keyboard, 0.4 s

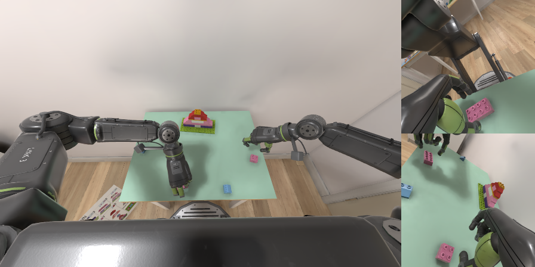R 234 519 282, 1 100 2, -91 0 41, 29, tips 15 16 112, 16 77 113, 6 44 71, -10 40 63, -21 39 57. L -88 541 142, 0 100 -1, -25 1 97, 54, tips 15 -12 124, 24 -81 125, 6 -81 125, -10 -40 66, -22 -39 59. Base. Head -1 55. Camera 1347, 0 82 57, 100 0 0

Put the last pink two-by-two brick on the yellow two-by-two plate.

R> d15 f21 s14 q4 z6
